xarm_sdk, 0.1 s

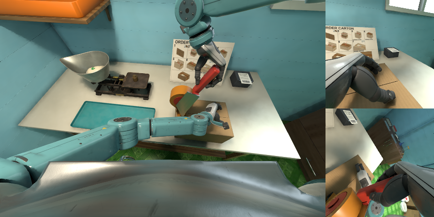R 396 -150 368, -27 12 -96, -11 -99 -10, 17, tips 18 29 124, 21 61 125, 4 62 125. L 375 -304 149, 0 -72 -69, -98 12 -12, 64, tips 21 -10 125, 21 -88 126, 5 -90 125. Base. Head 0 58. Camera 103 1 660, 52 0 -85, 0 -100 0
right.set_servo_cartesian([396.3, -149.7, 367.8, -174.1, 16.1, -4.6])
right.set_gripper_position(151)
right.move_thumb(17.8, 29.2, 124.3)
right.move_index(20.8, 60.8, 124.8)
right.move_middle(3.9, 61.8, 124.7)
left.set_servo_cartesian([374.5, -303.6, 149.2, -169.9, -45.3, -104.3])
left.set_gripper_position(567)
left.move_thumb(20.7, -10.4, 125.0)
left.move_index(21.1, -88.3, 125.6)
left.move_middle(5.3, -90.4, 125.2)
base.move(0.0, 0.0, 0.0)
head.move(0.0, 58.4)

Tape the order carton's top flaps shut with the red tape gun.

right.set_servo_cartesian([392.7, -177.0, 360.9, -171.4, 16.2, -3.8])
right.set_gripper_position(17)
right.move_thumb(20.4, 56.9, 113.3)
right.move_index(20.1, 46.2, 119.4)
right.move_middle(4.3, 54.1, 122.1)
left.set_servo_cartesian([374.2, -302.4, 143.0, -170.2, -44.7, -103.8])
left.set_gripper_position(610)
left.move_thumb(14.8, -4.8, 124.8)
left.move_index(21.0, -88.2, 125.6)
left.move_middle(4.6, -89.1, 125.7)
base.move(0.0, 0.1, 0.0)
head.move(0.1, 58.4)
